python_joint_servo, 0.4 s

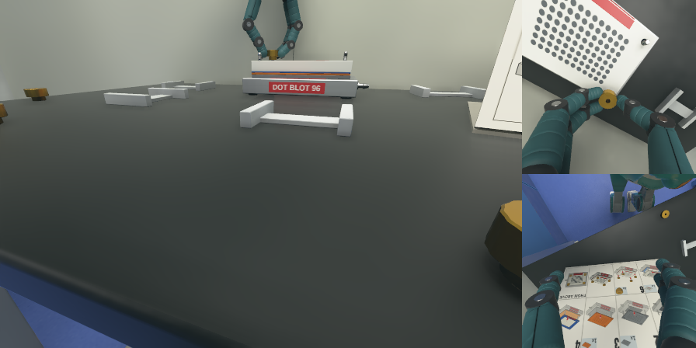R joints 160 80 -73 119 138 -107 -7, 330 -172 257, 0 0 -100, 0 100 0, 126, tips 0 -75 146, 12 74 147, -12 74 147. L joints 135 86 -96 83 -73 91 166, 576 383 75, 0 1 -100, -78 62 0, 17, tips 0 18 145, 12 -17 146, -12 -16 146. Torso joints 287. Base. Head 40 25. Camera 156 59 50, 69 58 -42, 64 -77 0
right.servo_j([2.791, 1.397, -1.268, 2.075, 2.404, -1.874, -0.125])
right.gripper.move(0.126)
right.move_thumb(0.000, -0.075, 0.146)
right.move_index(0.012, 0.074, 0.147)
right.move_middle(-0.012, 0.074, 0.147)
left.servo_j([2.358, 1.496, -1.670, 1.444, -1.280, 1.585, 2.898])
left.gripper.move(0.017)
left.move_thumb(0.000, 0.018, 0.145)
left.move_index(0.012, -0.017, 0.146)
left.move_middle(-0.012, -0.016, 0.146)
torso.move(0.287)
base.move(0.000, 0.000, 0.000)
head.move(0.698, 0.437)

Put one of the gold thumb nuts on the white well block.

right.servo_j([2.791, 1.396, -1.268, 2.075, 2.404, -1.874, -0.125])
left.servo_j([2.333, 1.495, -1.636, 1.439, -1.289, 1.594, 2.570])
left.gripper.move(0.001)
left.move_thumb(0.000, 0.011, 0.142)
left.move_index(0.012, -0.010, 0.144)
left.move_middle(-0.012, -0.012, 0.145)
